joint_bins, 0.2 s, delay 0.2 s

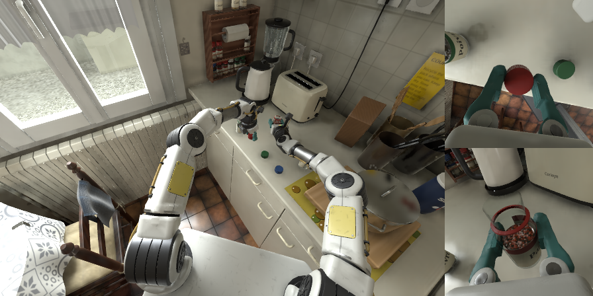R joints 19 86 56 59 -12 -23 131, 768 -60 80, 95 25 -21, 25 -97 0, 38. L joints 11 68 47 53 141 -57 161, 649 43 76, 21 -20 -96, -70 -72 0, 33. Torso joints 707. Camera 21 21 695, 63 17 -76, 26 -97 0

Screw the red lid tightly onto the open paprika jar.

148 116 128 175 126 104 129 101 127 116 135 143 130 126 129 0 128
